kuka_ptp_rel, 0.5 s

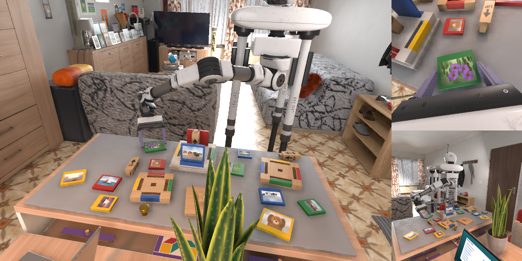R joints 46 104 126 79 92 96 -148, 506 -501 27, 61 34 -72, 48 -88 0, 91. Torso joints 673. Base. Camera 1383 -184 568, -88 -13 -46, -16 99 3

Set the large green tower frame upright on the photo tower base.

PTP_REL {A1 -14.28, A2 8.28, A3 -11.90, A4 10.02, A5 -6.95, A6 -4.10, A7 3.96}
GRIP(80.9)
SET_torso({t1 2.3})
